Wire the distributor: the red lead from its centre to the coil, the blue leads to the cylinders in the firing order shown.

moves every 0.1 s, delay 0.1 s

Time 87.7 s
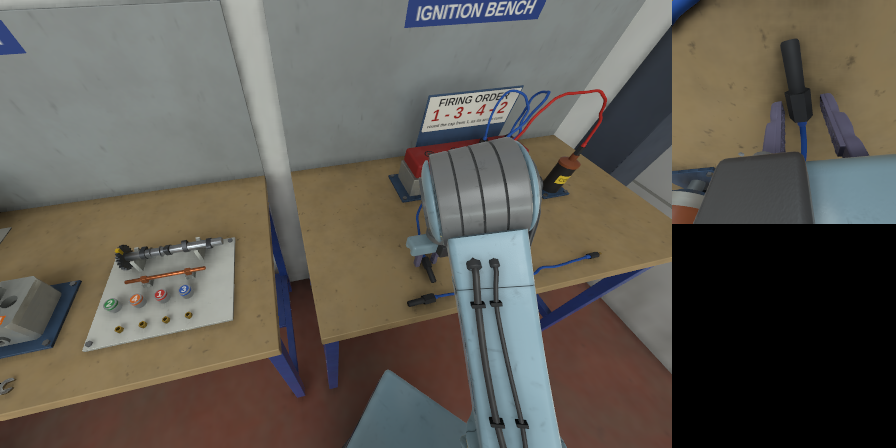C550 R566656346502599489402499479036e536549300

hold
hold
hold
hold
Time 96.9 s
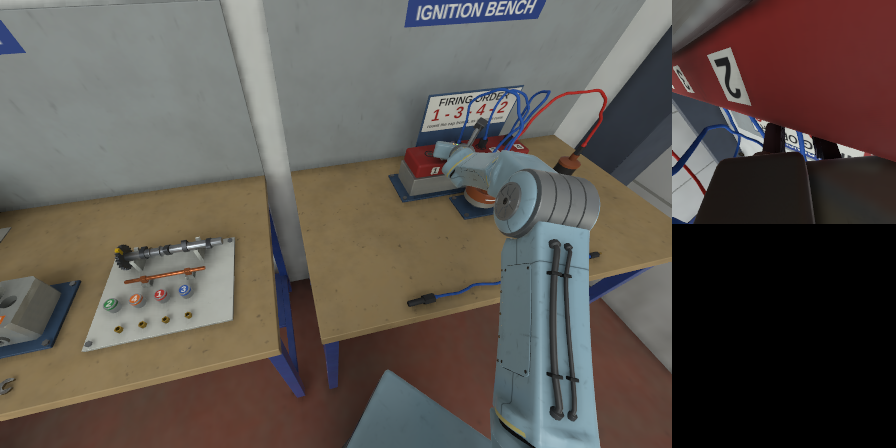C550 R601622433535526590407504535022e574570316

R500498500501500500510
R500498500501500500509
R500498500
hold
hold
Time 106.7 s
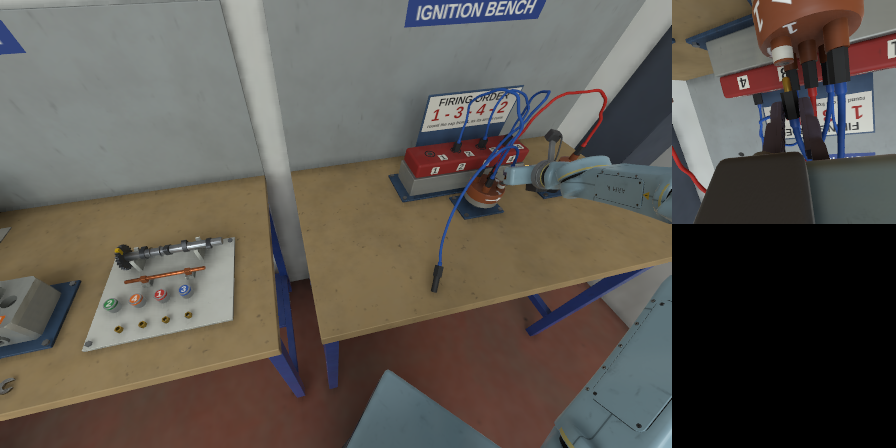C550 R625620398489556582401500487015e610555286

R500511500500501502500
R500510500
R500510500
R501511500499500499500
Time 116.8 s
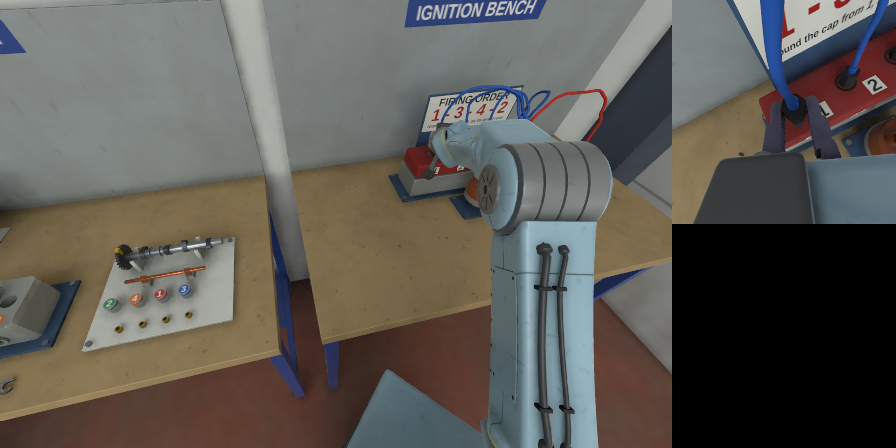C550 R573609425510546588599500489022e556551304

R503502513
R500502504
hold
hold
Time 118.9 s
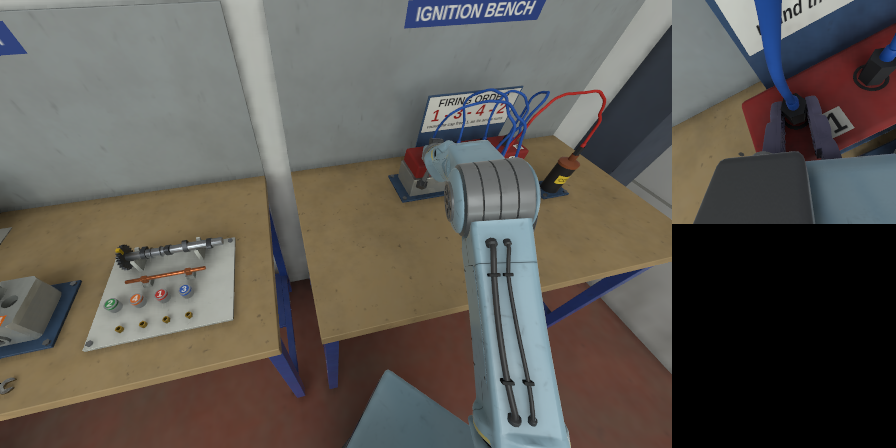C550 R574624430510544589599501489022e552564314

R501521500497500500500
R501514499498501501500
R501507499498501501500
R501502499498501500500
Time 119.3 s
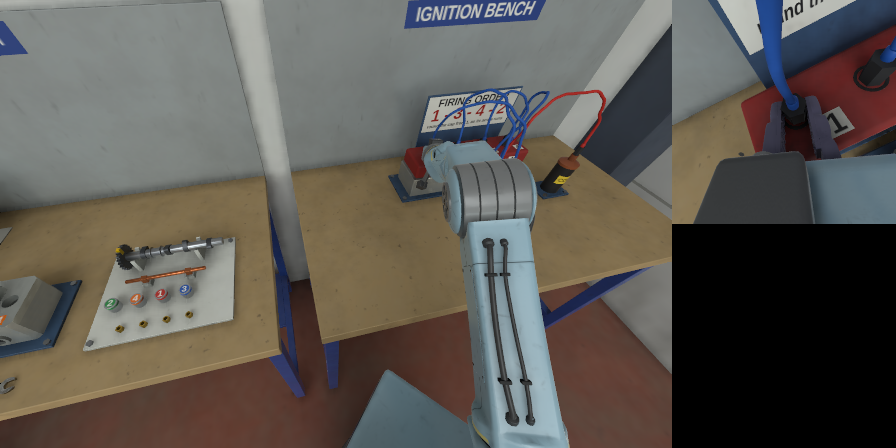C550 R574624430510543590599500489022e551564315

R500498499499501500500
R500497499
hold
hold
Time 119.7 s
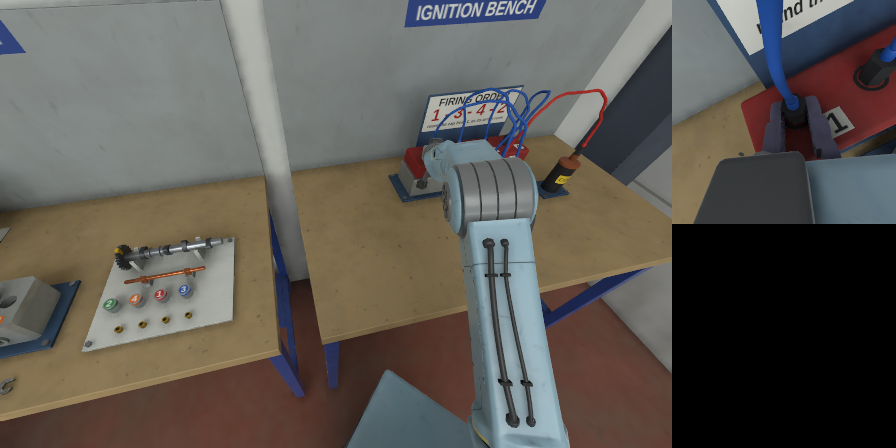C550 R574624430510544589599500489022e551564314

R500497499500500500510
R500497499500500500509
hold
hold
hold
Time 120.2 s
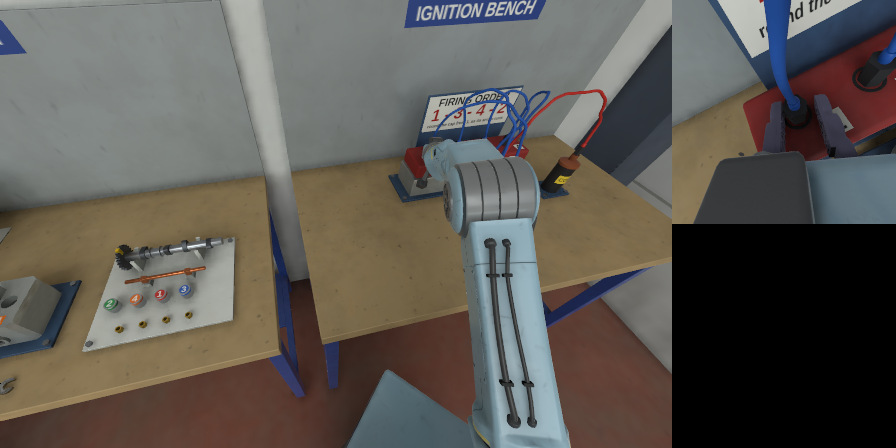C550 R573623430510544589599500489031e551563313

R499503500
R498502497
R498499491
R497492481
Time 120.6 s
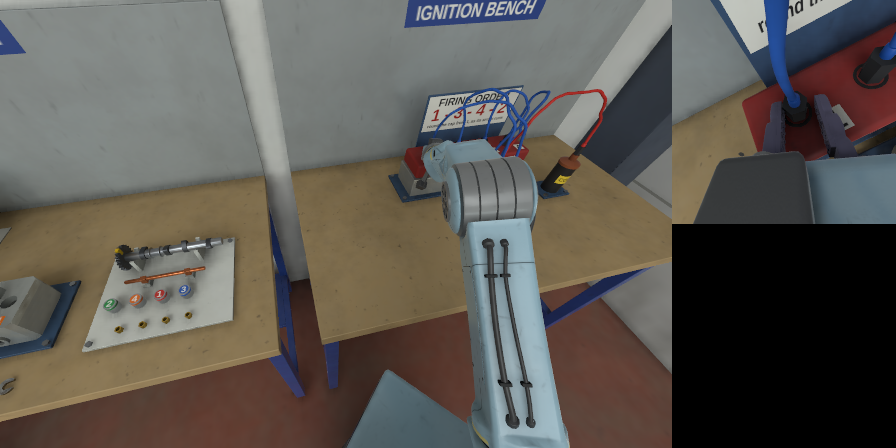C550 R573624429510544589599500489031e550563313

R497487470
R495483462
R495482457
R495482456
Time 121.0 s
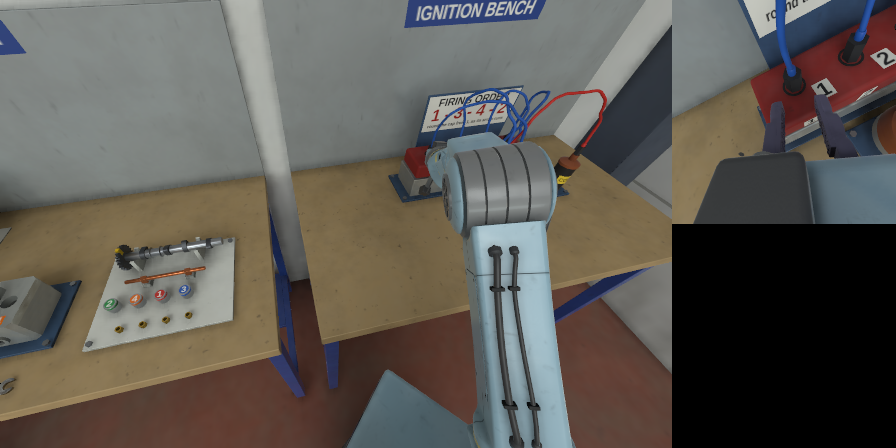C550 R571617415510544589599500489031e545553305

R495482455
R495482454
R495482454e492473462
R495484461
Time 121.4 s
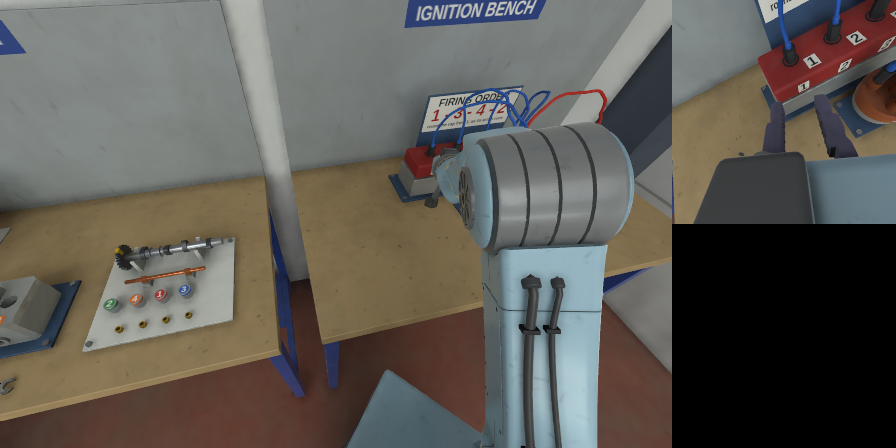C550 R569609395510544589599500488031e541539290

R496488470
R498493482
R499498493
hold
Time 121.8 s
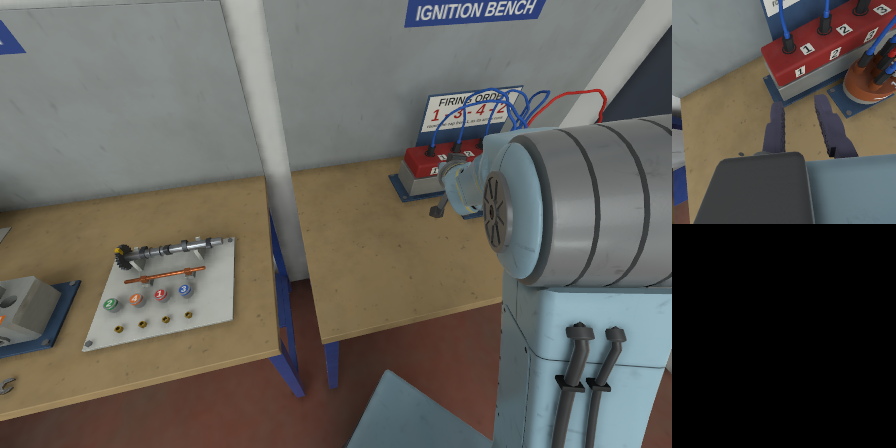C550 R568605384510544589599500489031e540532279

hold
hold
hold
hold
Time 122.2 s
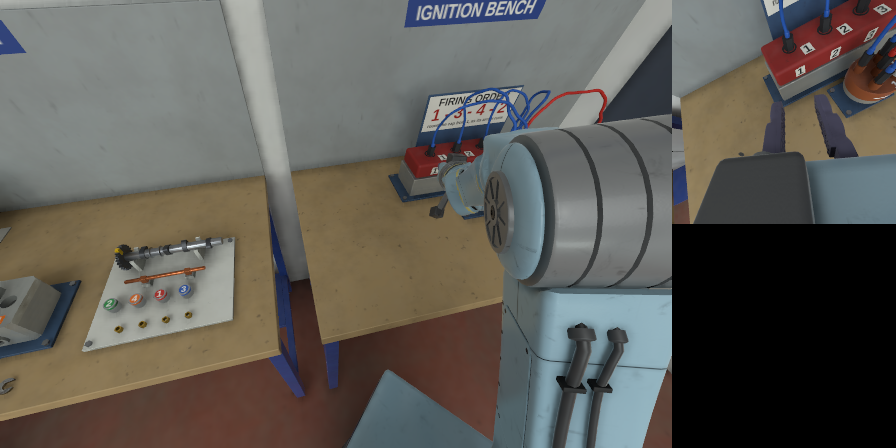C550 R568605384510544589599500489031e540531278

hold
hold
hold
hold
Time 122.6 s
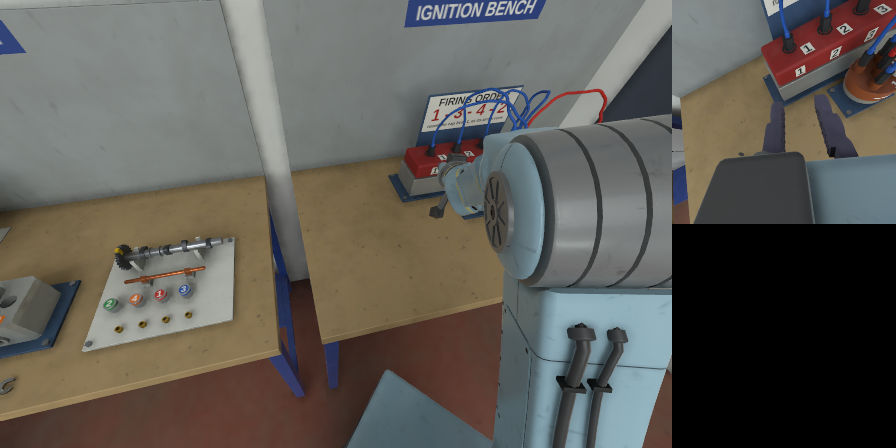C550 R568605384510544589599500489031e540532278

done
